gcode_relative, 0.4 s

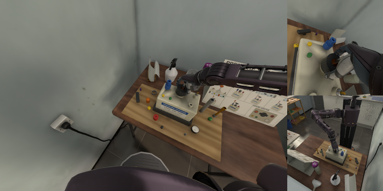R 494 -159 202, 0 0 -100, 87 50 -1, 62, tips 13 2 105, 20 77 105, 6 77 106, -8 34 55, -18 33 50. Base. Camera 124 6 610, 59 8 -80, 12 -99 0

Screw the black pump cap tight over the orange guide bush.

G91 G1 X1.3 Y-0.9 Z0.0 A0.3 B-0.2 C25.3 S62.2
